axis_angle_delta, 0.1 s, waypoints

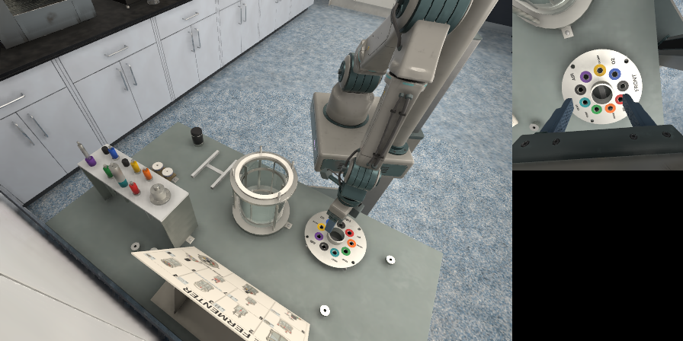R 104 380 127, 1 0 -100, -62 -78 0, 78. Base. Camera 338 800 840, 3 -64 -77, -100 -9 3

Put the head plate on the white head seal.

position: -2.3 0.8 -4.4; rotation: 0.62 0.10 -0.78 0.4
base: 0.0 0.0 0.0
